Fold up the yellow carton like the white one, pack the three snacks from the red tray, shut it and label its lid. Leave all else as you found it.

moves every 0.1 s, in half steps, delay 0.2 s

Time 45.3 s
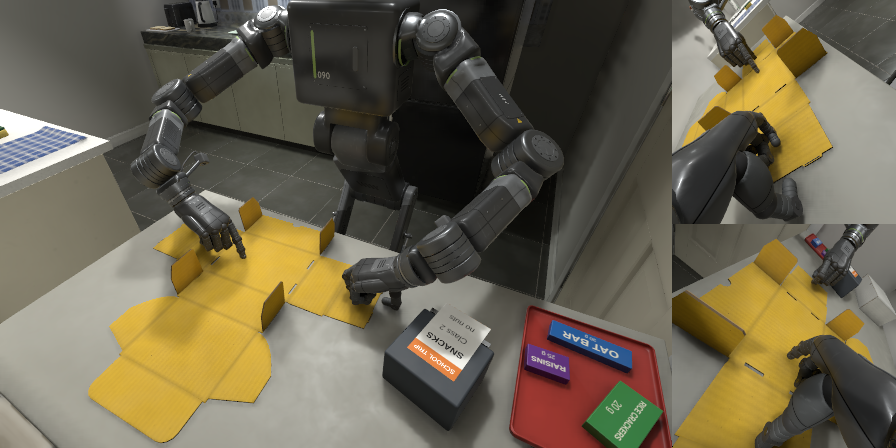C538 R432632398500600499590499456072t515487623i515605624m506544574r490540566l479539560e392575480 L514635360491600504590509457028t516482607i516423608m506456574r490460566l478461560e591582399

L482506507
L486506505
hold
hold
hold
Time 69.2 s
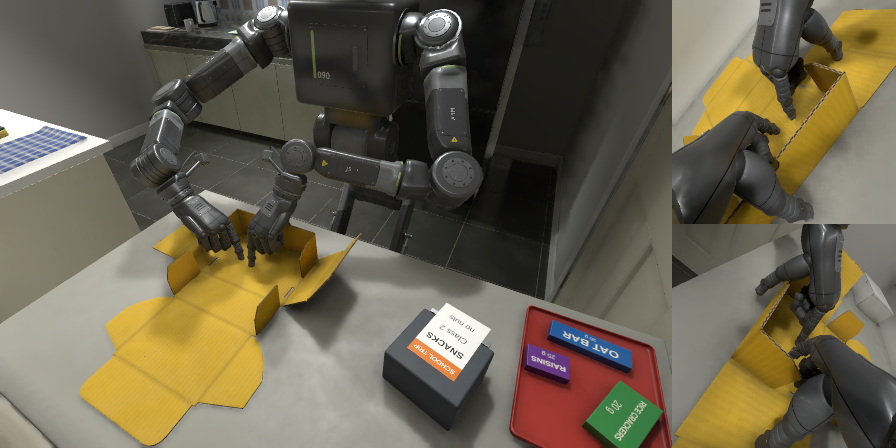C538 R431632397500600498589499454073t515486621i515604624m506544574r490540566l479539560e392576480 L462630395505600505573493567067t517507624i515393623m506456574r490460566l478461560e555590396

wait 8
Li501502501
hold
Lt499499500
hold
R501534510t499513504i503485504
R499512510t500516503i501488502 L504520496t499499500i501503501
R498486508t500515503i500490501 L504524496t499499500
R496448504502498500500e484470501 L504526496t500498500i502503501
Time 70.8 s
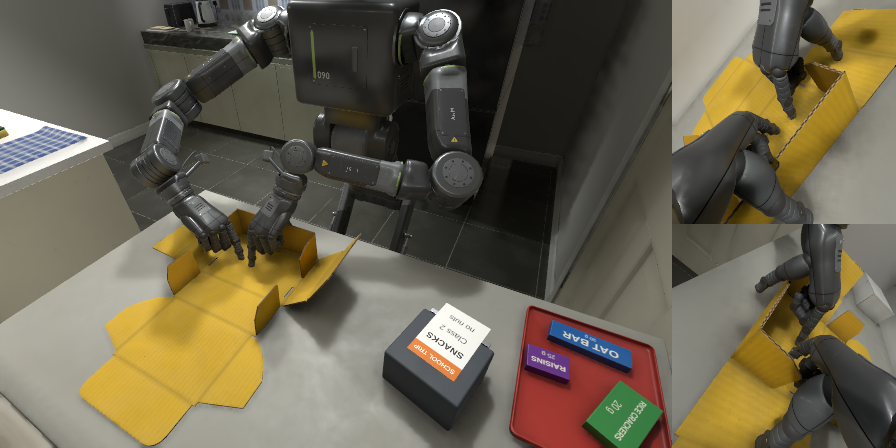C538 R431632397500600498589499454073t515486621i515604624m506544574r490540566l479539560e392576480 L462630395505600505573493568072t515512622i515393623m506456574r490460566l478461560e555590396

R494412496500502500500t501506500i500495500 Lt500497500e502498498
R491408491504508496500t501507500i500494501 Lt500497501
R489422487509514491500t501522500i501477500m500500498r500500498l500500498 Lt500497501
R485448485513520487500t500501500i500498499m500500501r500499500l500499500 Li502502501
R483470481517526483500t500507499i500494499m500500499r500500499l500500499
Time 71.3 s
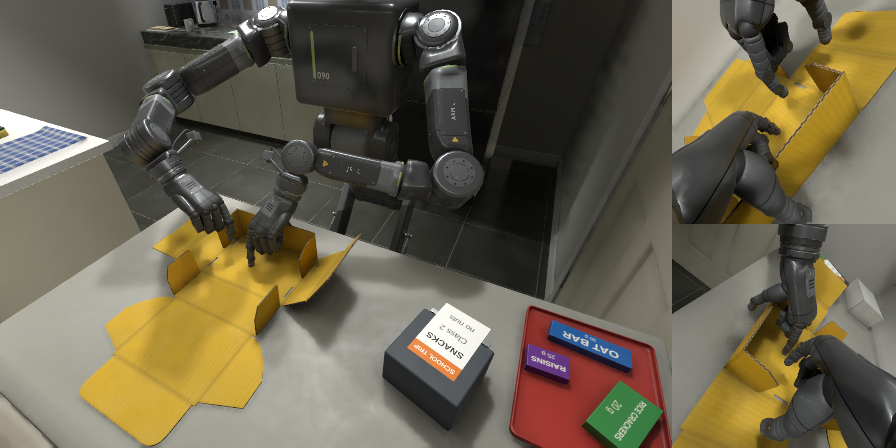C538 R430617398501600500588500453049t515503624i515591626m506544574r490540566l479539560e389568480 L461630395504600504574495568069t515510623i515395623m506456574r490460566l478461560e555590395

R483490479517528483500t499490499i499511499m500500501r500500501l500500501
R483498479517528483500
R485500479517528481500 Lt499500500
R483502481517528481500i500502499 Li503502501
R483502481517528483500
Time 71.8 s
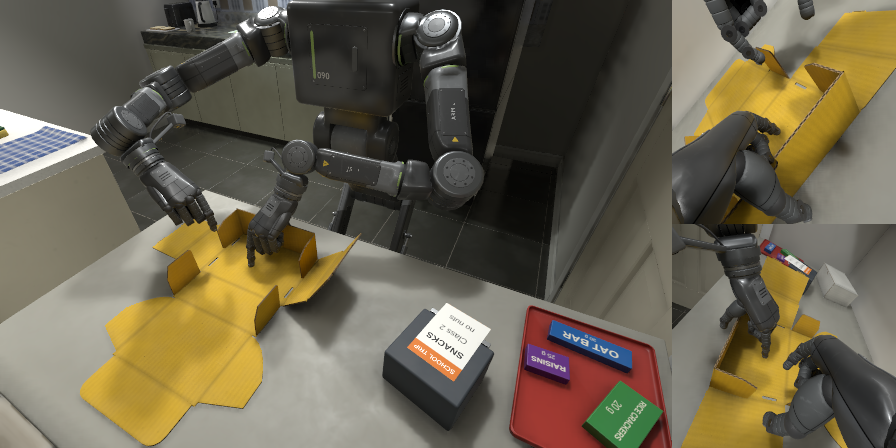C538 R427609394516598512575496434043t515507624i515587625m506544574r490540566l479539559e389566478 L461631395503600503573495568067t516508623i515395624m506456574r490460566l478461560e556590396

R483502481517528483500 Li503503501
R485502481515528481500t501500500
R483502481515528483500 Li503504501
R483502481517528483500 Li503505502
R483502481517528483500 Li503506502
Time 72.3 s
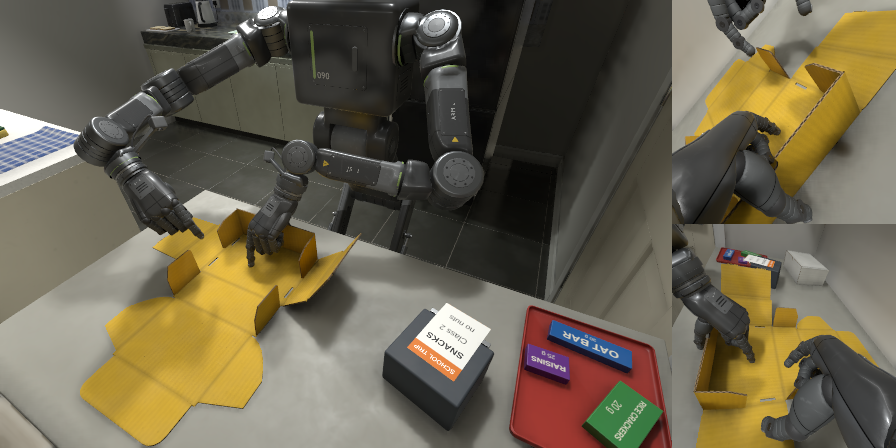C538 R423609390537591520554496416047t515504624i515589624m506544574r490540566l479539559e391568476 L461631395503600503573496568068t516508623i515395624m506456574r490460566l478461560e556590396

R485502483517528481500e502498496 Li503508503
R485502483515526481500 Li503509503
R483502483515528483500 Li503510503
R485504483517528483500 Li503510503
R485502483517528483500 Li503511503
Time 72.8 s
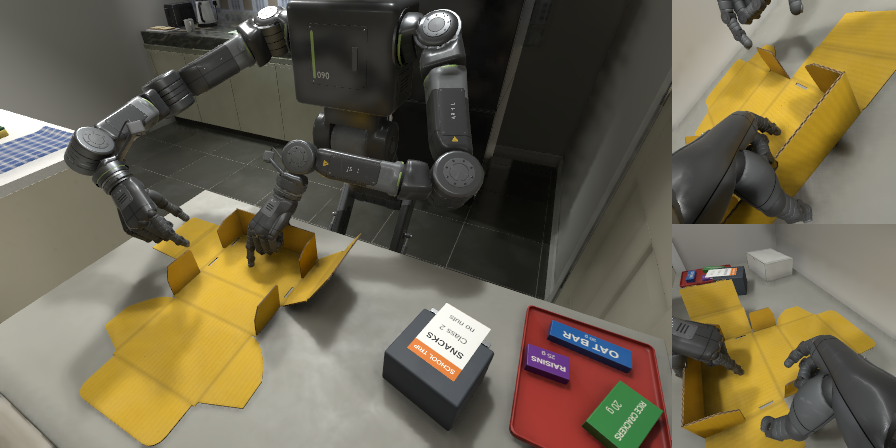C538 R420608386557580521531503405047t515504624i515589624m506544574r490540566l479539559e392568474 L461630394503600503573496568067t516508623i515396624m506456575r490460566l478461560e556590396

R485502483517528483500
R483502485517528483500 Li503512503
R485502485517528481500
R485502485515528481500 Li503513503
R487502483515528483500
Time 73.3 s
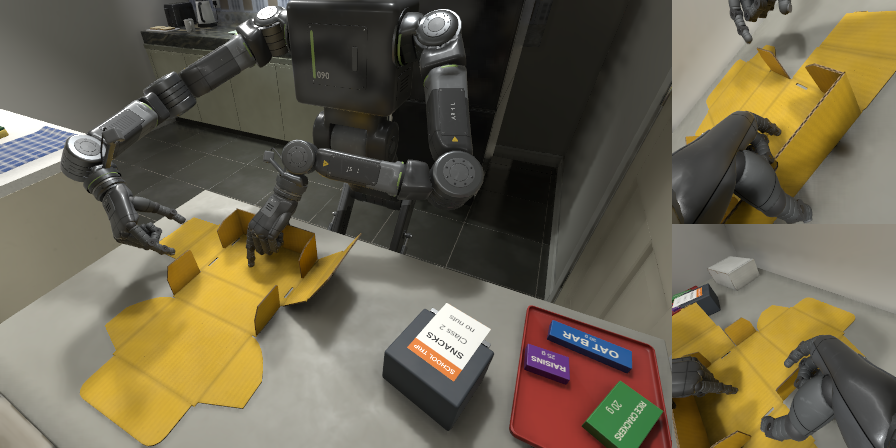C538 R417608382573566516507515401047t515504624i515589624m506544574r490540566l479539559e393569474 L461630394503600502573496568067t516508623i515396624m506456574r490460566l478461560e556590396

R485504485517528483500
R485504485517528481500
R485502485517528481500
R487502485517528483500e494496506
R487502485517528483500
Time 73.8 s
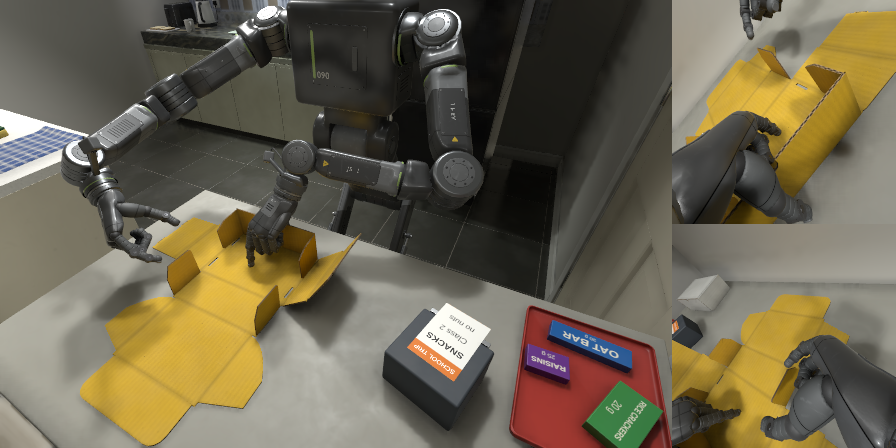C538 R413609378586551504486530406047t515504624i515589624m506544574r490540566l479539559e393570474 L461630394503600502573496568067t516508623i515396624m506456574r490460566l478461560e556590396

R487502485517528483500
R489502485517528483500
R491504485517528483500 Lt498499500
R497508484519526481500
R505516482521524483500
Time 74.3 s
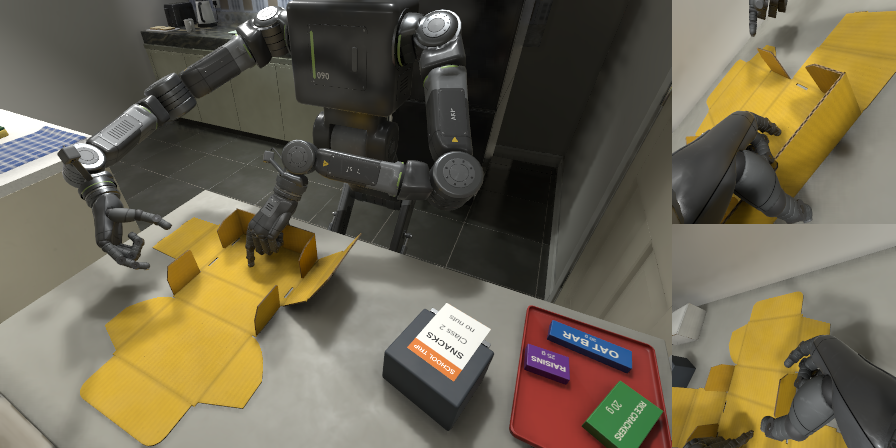C538 R410608374592537487469548418047t515504624i515589624m506544574r490540566l479539559e392570476 L461630394503600502573496568067t516508623i515396624m506456574r490460566l478461560e556590396

R521530481523516487500
R537542480523508491500
R543544483520502493500 Lt499500500
R537536486516498497500
R523522491
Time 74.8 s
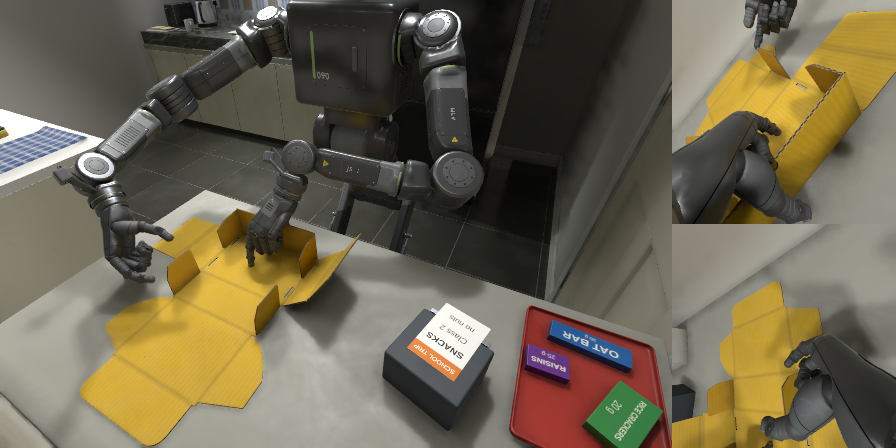C538 R414614369593528477464567435047t515504624i515589624m506544574r490540566l479539559e394571472 L461630394503600502573496568066t515508623i515396624m506456574r490460566l478461560e556590396

hold
R500502498500500500500
hold
hold
hold
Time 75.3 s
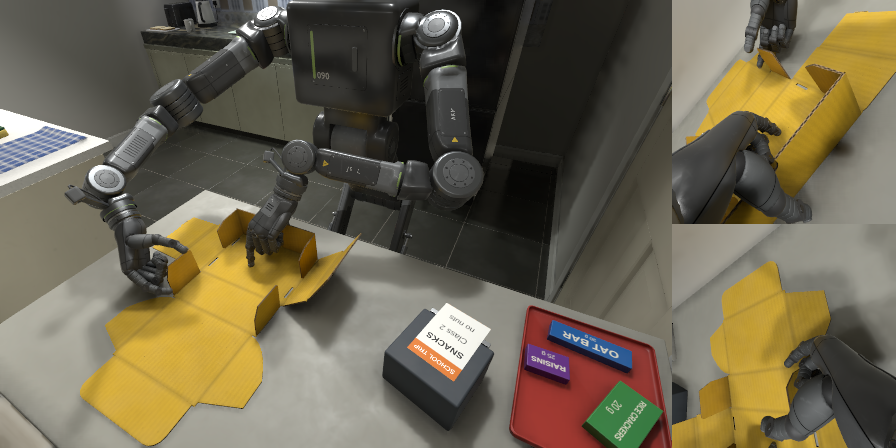C538 R419619368594528480465572440047t515504624i515589624m506544574r490540566l479539559e398572468 L461630394503600502573496568067t516508623i515396624m506456574r490460566l478461560e555590396

hold
R502506504502500498500
R505512510504500498500
R507506512500500500500
R509494515494500504500e478496529
R509486517488500505500
R509484517484502505500
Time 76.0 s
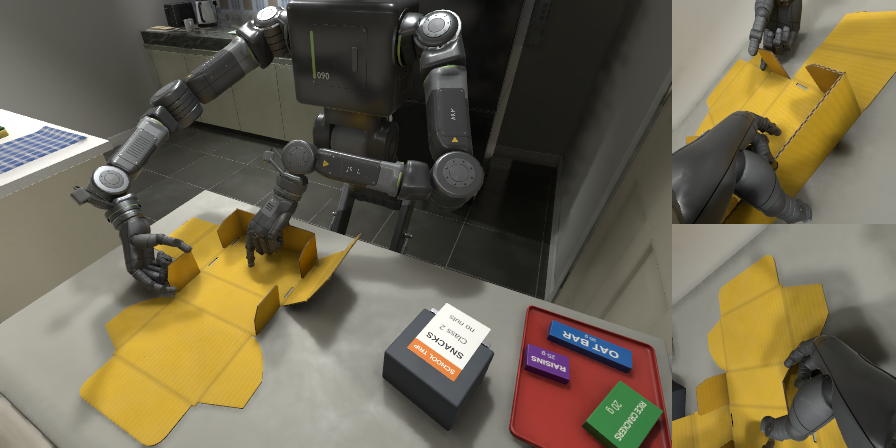C538 R420620370594528480465572440047t515504624i515589624m506544574r490540566l479539559e397573470 L461630394503600502573496568067t516508623i515396624m506456574r490460566l478461560e556590396

R511484521480506503500
R513482523476508499500
R514482527474510498500
R518484529474510498500i499495501
R518486531474508498500i499493501
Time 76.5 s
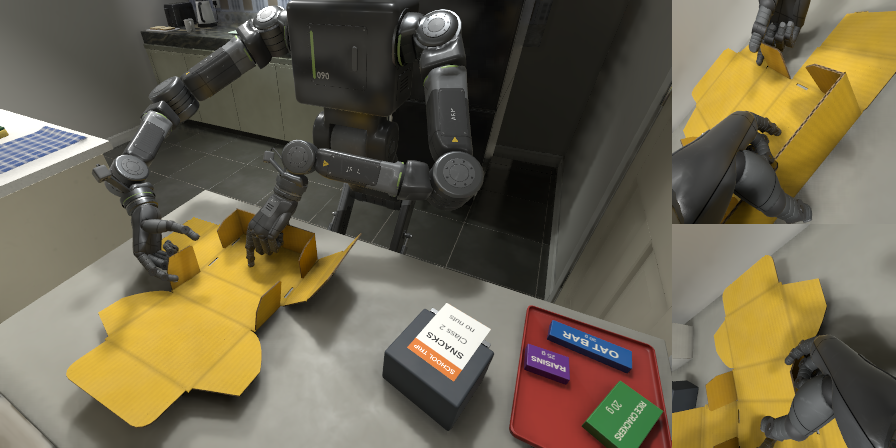C538 R423616375592526470460559430049t515504624i516594623m506544574r490540566l479539559e390574483 L461630394503600502573497568067t516508623i515396624m506456574r490460566l478461560e556590396

R518492531474506496500i498491501 Li502512503
R520496531474506496500i498490501
R520498531476506499500i498490501 Lt499500500
R520502533482504501500t499500500
R520504533488500503500i497492501
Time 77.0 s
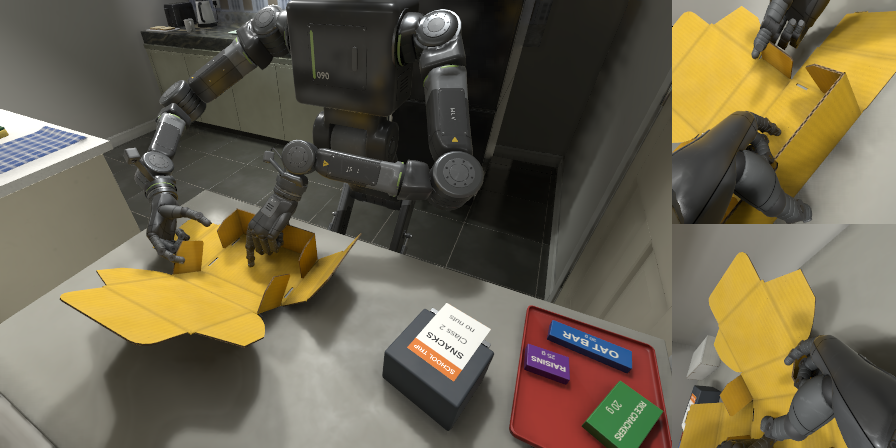C538 R426612382589516458455540420048t515504624i516592624m506544574r490540566l479539559e389581498 L461631394503600502573496568067t516508623i515396624m506456575r490460566l478461560e556590396

R522508533490500503500i497493500
R522514531490500505500
R522518527488498507500
R519520521486498507500t501500500i497498500
R511518511490500503500i497500500 Li503513503
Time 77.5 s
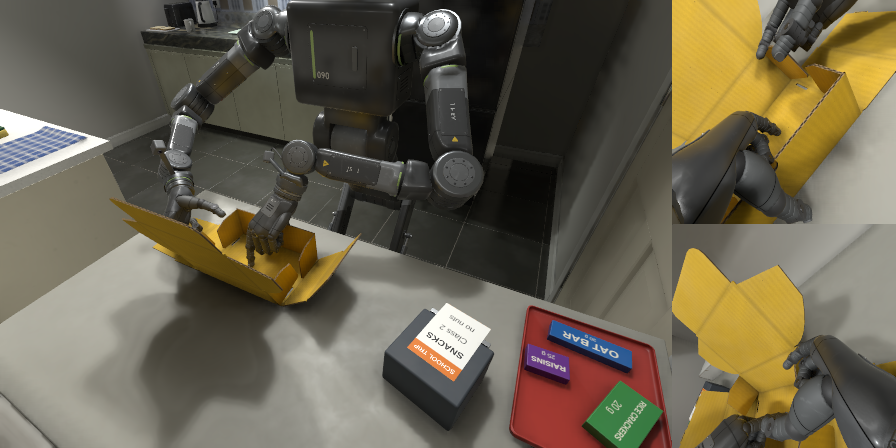C538 R431611391588515455453526416045t514504624i516585625m506544574r490540566l479539559e390586508 L461631394503600502573496568067t516508623i515396624m506456574r490460566l478461560e556590396

Ri497501499
Ri497502499
Ri497503499
Ri497503499
Ri497503499
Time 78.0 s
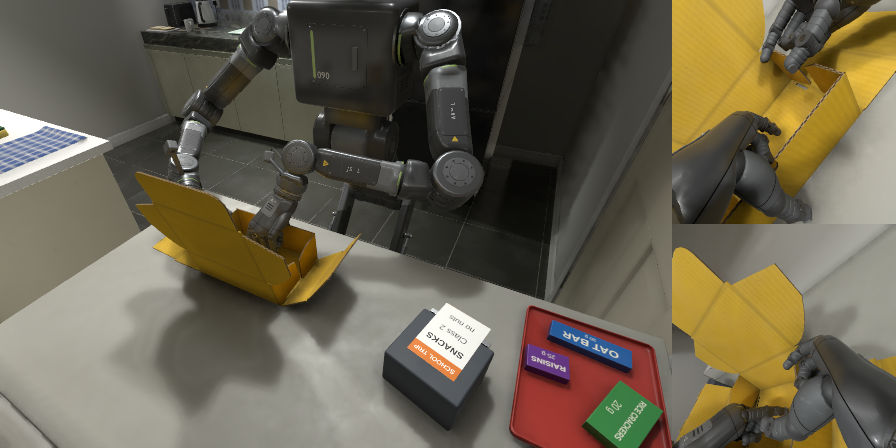C538 R433612393588514454452518414045t515504624i515585624m506544574r490540566l479539559e395592512 L461630394503600502573496568067t516508623i515396624m506456574r490460566l478461560e556590396

Ri497503499
Ri496503500 Lt499498501i502513504
R504516502498500502500 Lt499495502i500515503
R509524513488498507500 L506524498t499495501i500517501
R511526513483498509500 L506520498t499497501i500515501
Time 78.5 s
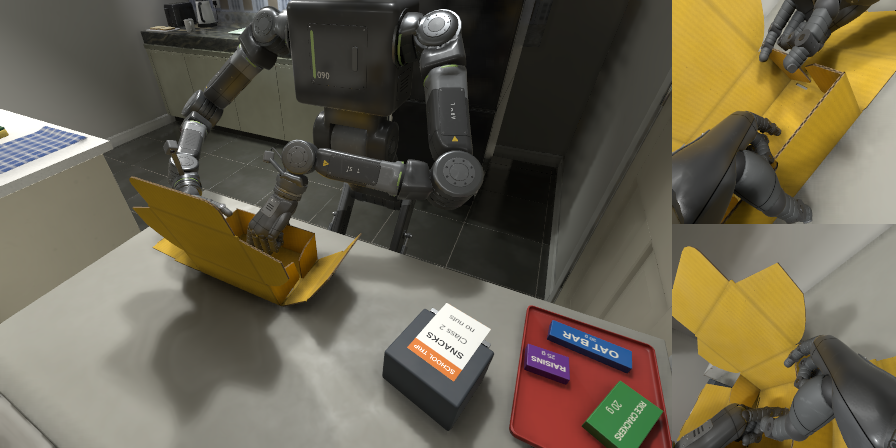C538 R433612393588514454452517414048t516504624i515590624m506544574r490540566l479539559e395592512 L461631394503600503573496568068t516509623i515396624m506456574r490460566l478461560e555590396

R508524506486500507500 L508514496i501517502
R502520498490500505500i496499499 L506496498i501520502
L506472498i501520502
R502514498t497500500i496499499 L502438500t500499500i500516501
L500406502i500511500
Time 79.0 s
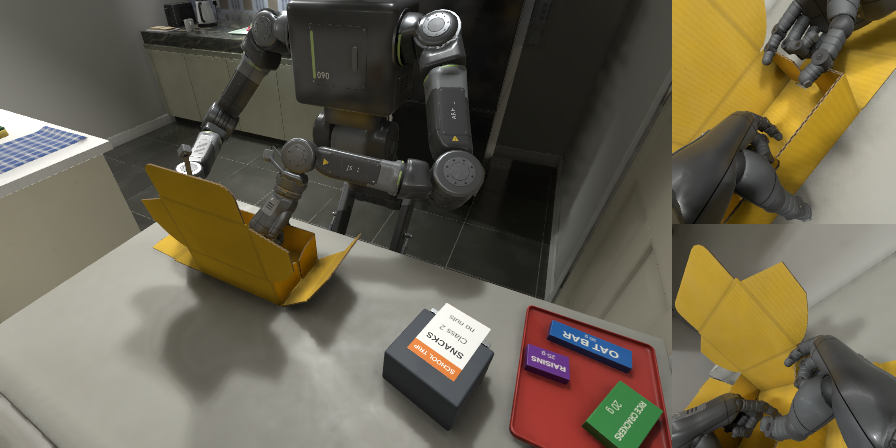C538 R434615395587514452452499413048t516504624i515590624m506544574r490540566l479539559e405603516 L462629395505600504573494568058t515507624i515411625m506456575r490460566l478461560e556590395

L508394506502502500500i500512500
Rt496501500i496499500 L518392505i500512500
Rt495502500 L536402496502510504500i500512500e526456474
Rt495502499i496498500 L555418485501522510500t500498500i500506500e569460478
R502514500t495502499 L570440474501530516500t500478501i502515495m500500498r500499498l500500499e605470490
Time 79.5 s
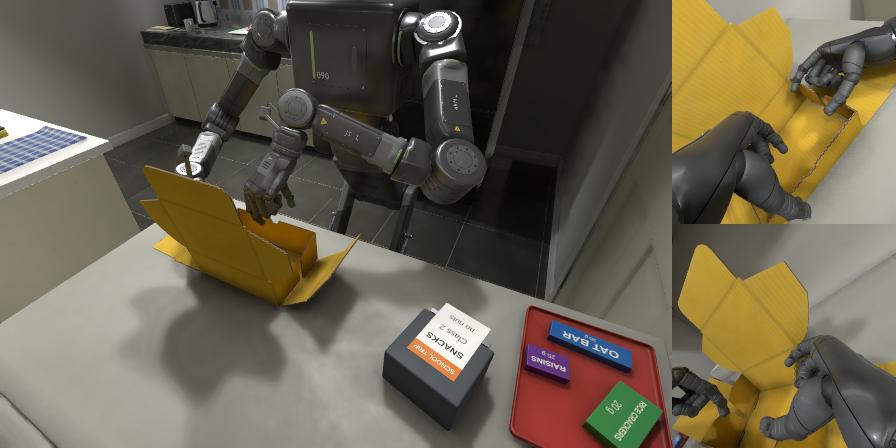C538 R434614395587514452452500413049t516503624i515590624m506544574r490540566l479539559e405603516 L464604396505600506574493566048t515506624i515430625m506456574r490460566l478461560e552582390

Rt495501499 L574456470501532518500t500497500i500502500m500500499r500499500l501500500
Rt494501499 L576466469503534518500t500496500i500501501m500500501
L574468468503534520500t500498499m500500501r500500501
L570472468501532520500t500491499i500501500
Rt495499500 L568474466501532518500t500490500i500501500
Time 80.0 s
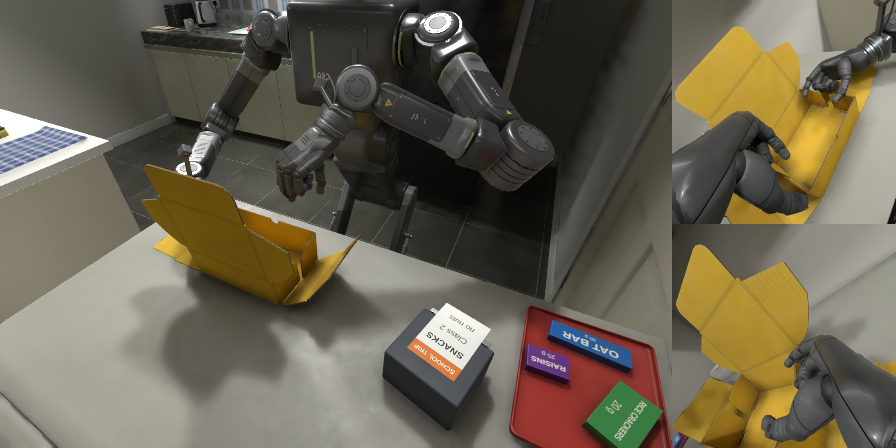C538 R434614395587514452451500413046t515505623i515589624m506544574r490540566l479539559e405603516 L482590389492599507590504543035t515498625i516438625m506457574r490459566l479461560e578573389

Rt496499500 L562480466501534518500t500488500
Ri497499499 L556488461499534520500t500486500
Rt497499500 L549498459497532520500t500487500
L543504459497532518500t500487500
L539510458497534520500t500494499i501507498
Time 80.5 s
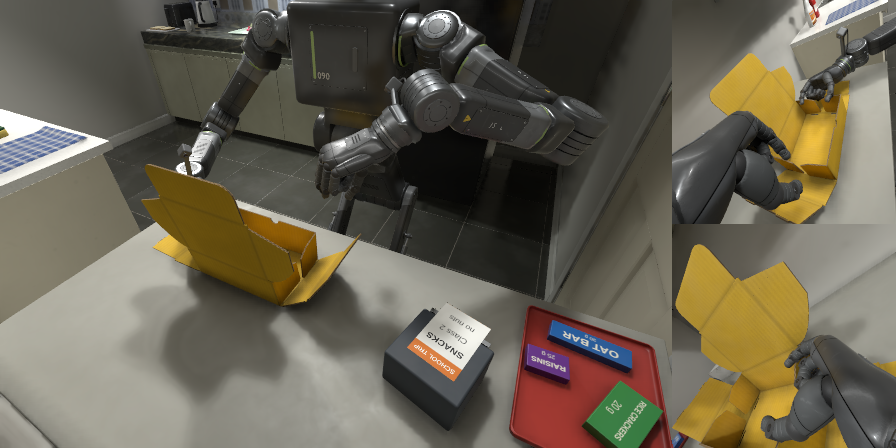C538 R435614395587514452452500413047t515505623i515589624m506544574r490540566l479539559e405603516 L499585380477597511597522514017t515479625i516439625m506457574r490460566l479461560e603566398

L535516456497534520500t502479493i504522491m500500497r500500497l500500498
L531522454495532520500t500498500i500499500m500500501r500501500l499500500
L527524454495532520500t500498500i499498501m500500501r499500500
Ri497500500 L525526453495534520500t500500501i498497502m500500497r500500497l500500497
L523530453495534518500t499502501i498497501m500499500r500500501l501500500
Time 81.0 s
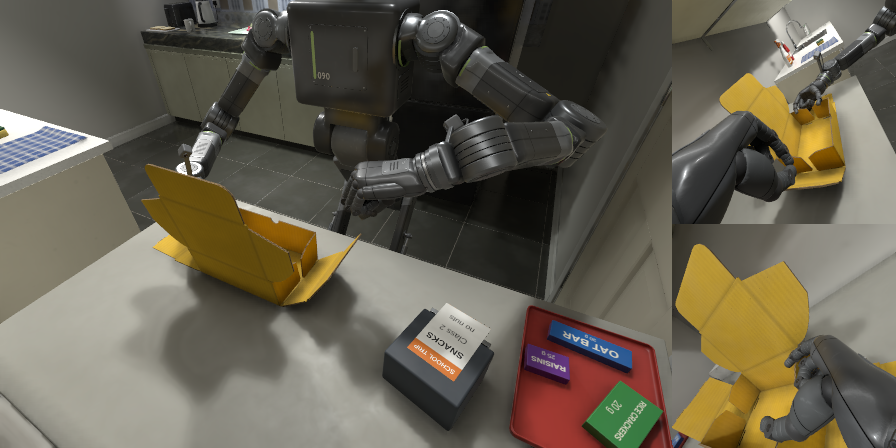C538 R435614395587514452452500413048t516504623i515589624m506544574r490540566l479539559e405603516 L509589369463592516591539485000t516465623i518447623m506457574r490460565l478461559e606570402

L516542461495528518500t499502501i498494501m500500501r500500501
L506560472497522518500m500500502
L495566486499516514500l500500501
Rt496500500 L486558499502506508500
L488538505502502504500
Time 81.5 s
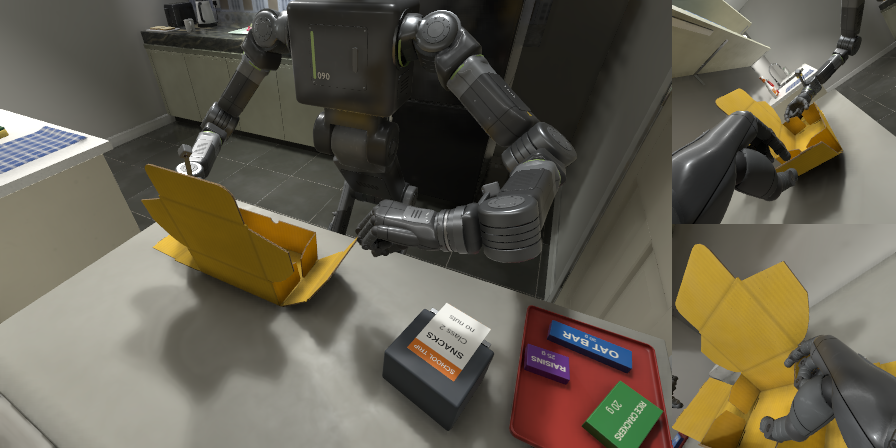C538 R435614395587514452451500413048t516503623i515589624m506544574r490540566l479539559e405603516 L513600359452584524576554463004t515467624i516440625m506456574r490460566l479461559e595579399

Ri497500500 L494516504
Rt495501500
Rt497501500
hold
Ri497499500
Rt497501500
L498498500
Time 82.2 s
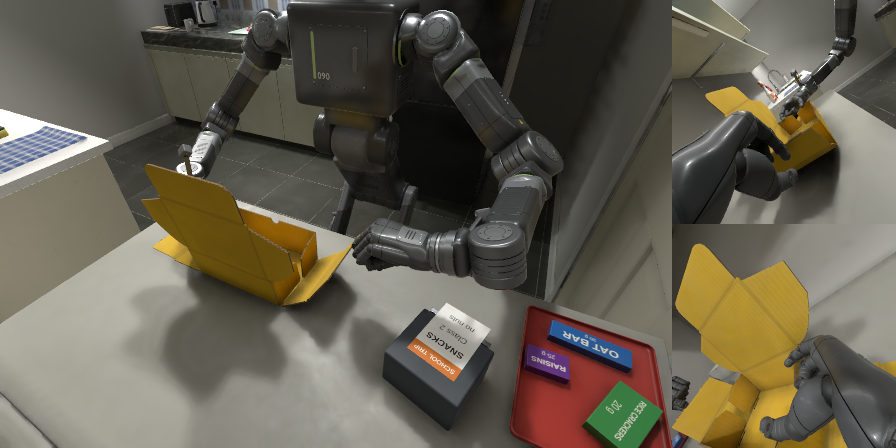C538 R435615395587514452452500413048t516503624i515590624m506544574r490540566l479539559e405603516 L511607360450583526573556462005t515467624i516440625m506456574r490460566l479461559e591583400

L498498502
Rt497502500
Ri497499499
hold
L496502500t500504500i499496500
L488510501502500502500t500510500i499490500
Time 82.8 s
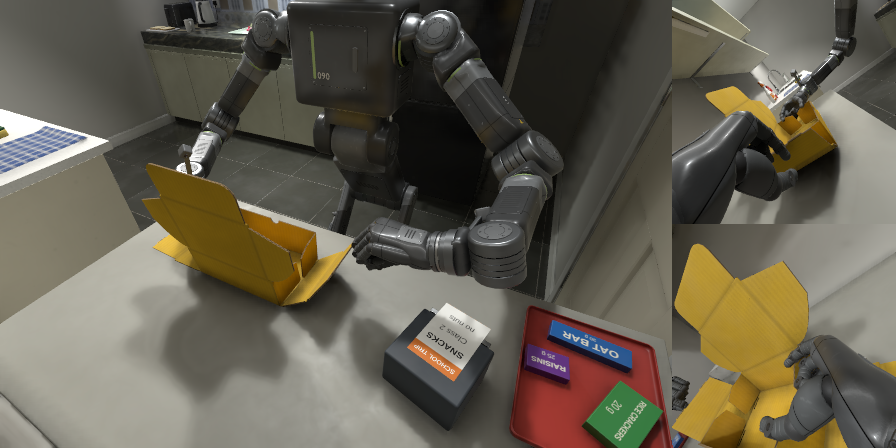C538 R435615395587514452452500413048t516504624i515589624m506544574r490540566l479539559e405603516 L511607360450583526573556462005t515467624i516440625m506456574r490460566l479461559e591583400

L478512507t500514500i499485500e492504500
L463492516t500514500i500486500
L450470523
L440468530
L434478534i500498500
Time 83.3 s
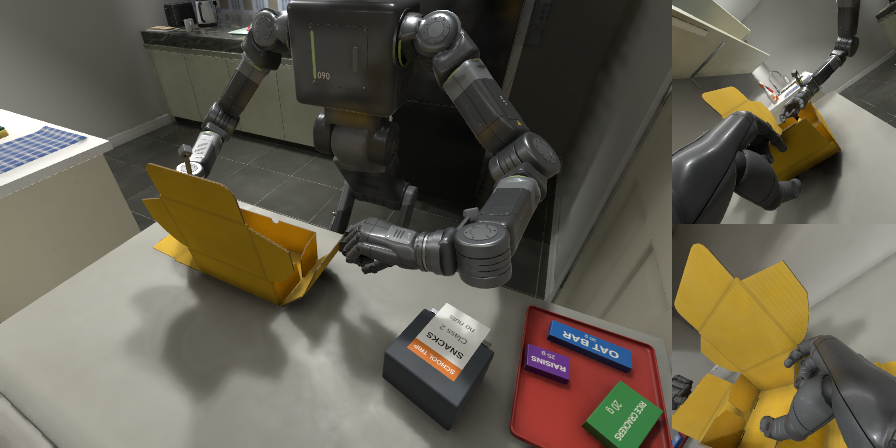C538 R435615395587514452452500413047t516504624i515589624m506544574r490540566l479539559e405603516 L506606363449582527573557462027t515482624i515424625m506456574r490460566l479461559e590584400

Ri497500500 L430490536
Ri496500500 L428500536498500496500
L430512536496500492500i500499501e470506492
Ri496500499 L434524534493500488500e471504490
L442536529489500481500e471500488
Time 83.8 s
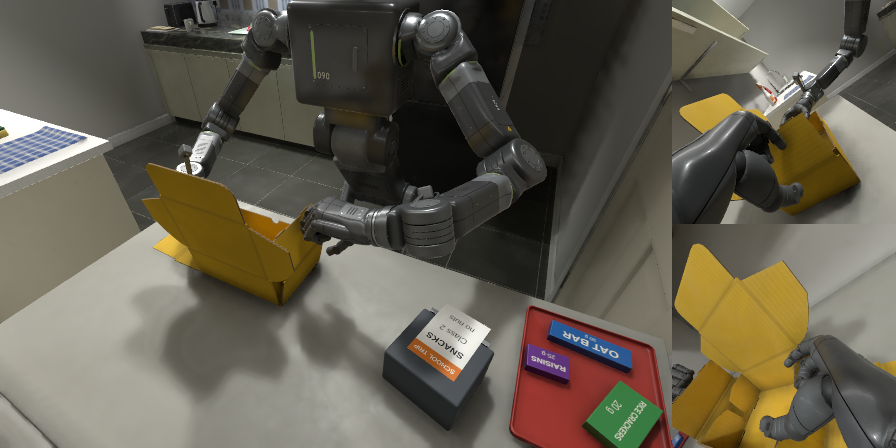C538 R435615395587514452452500413048t516504624i515589624m506544574r490540566l479539559e405603516 L488603372451583526574555461031t515485624i515422625m506456574r490460566l479461559e584586399

L452540523486500475500
L471532514486500473500
L484526507486500473500
L490524503486500475500
L492520504487500477500
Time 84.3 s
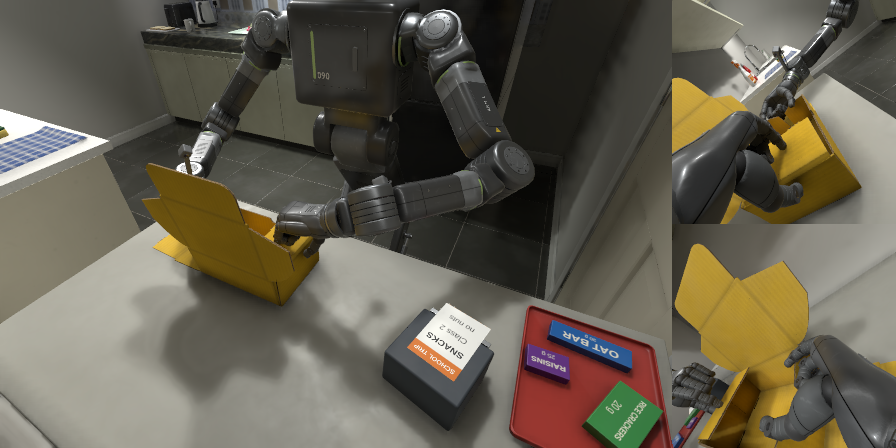C538 R435615395587514452452500413047t516504624i515589624m506544574r490540566l479539559e405603516 L477612378469594516583535456031t515485624i515422626m506456574r490460566l479461560e576585395

L494512502493498486500i500499499
Ri496500500
hold
hold
Rt497502501i496500500 L500502498500500498500
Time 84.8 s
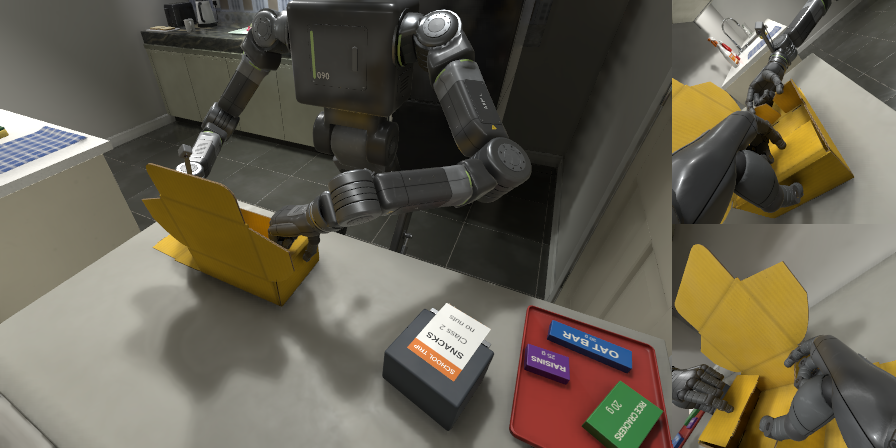C538 R435615395587514452452500413047t516504624i515589624m506544574r490540566l479539559e405603516 L476615378481598509587521455031t515485624i515421625m506456574r490460566l479461560e573583393

L498504500496500492500t501495500i500504500
R502514502 L496506500493502486500t500495500
R502514504t497502500 L496506502491502481500t500495500i500499500
L496506500489500481500t500496499i500504500
Ri497499499 L496508500489500479500t500494499i500507500m500500499r500500499l500500499
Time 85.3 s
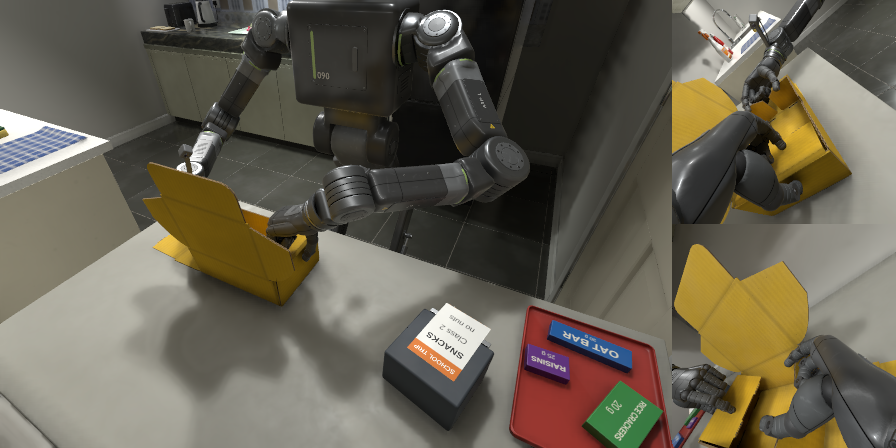C538 R435615395587514452452500413047t516505625i515590625m506544574r490540566l479539559e405603517 L476616378488599506588513454028t515482624i515423625m506456574r490460566l479461560e571582392

Rt497500499 L498510500489500477500i501508500m500500498r500500498l500500498
Ri497499499 L498510500489500477500t500494500m500500497
Ri497499499 L498512500487500479500t500493499i501506499r500499498l501500498
Rt497499499 L500514500487500477500t500493499i500506499
Rt496499500 L502516500487500477500t500491499i500506499m500500499r500499498
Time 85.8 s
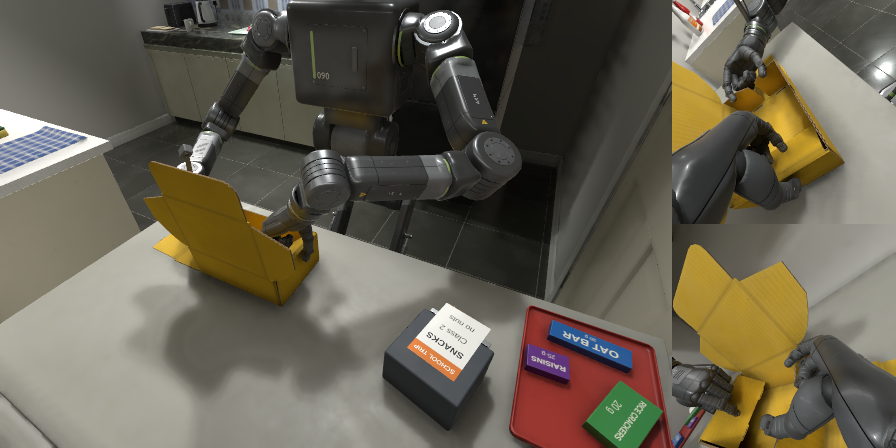C538 R435615395587514452452500413046t517505624i515589624m506544574r490540566l479539559e405603517 L476618378508600496588491454022t515479624i516427625m506456571r490460564l478461558e566578388

L502516498489500479500t501491499i501506499m500500499
Rt494500500 L502516498493500484500t501490498i501507499m500500499l500499499
L502514498495500488500t501489498i501507499m500500499r500500499
Ri497500500 L502512498495500492500t501489498i500507499m500500499l500499499
Rt495501500 L504510500496500494500t501488497i500506499m500500498r500500498l500500499
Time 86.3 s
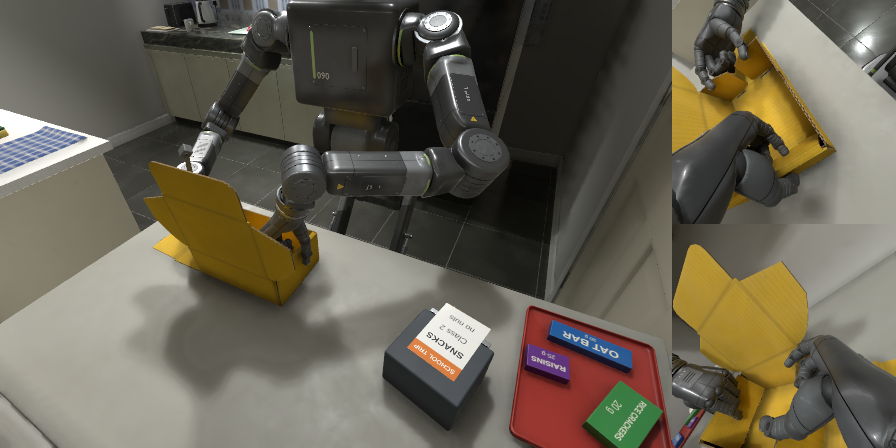C538 R435615395587514452452500413047t517504624i515589624m506544574r490540566l479539559e405603517 L478622377525596487585471456012t515473623i516435624m506456570r490459562l479460556e559576387

L504506500498500496500t501487497i500506499
L502504500500500496500t502487497i501506499l500500499
L500502500t502487496i501507498
Ri497500500 L500502500t502486496i501509498m500499499r500499499l500500499
L502502500t501485495i501509497
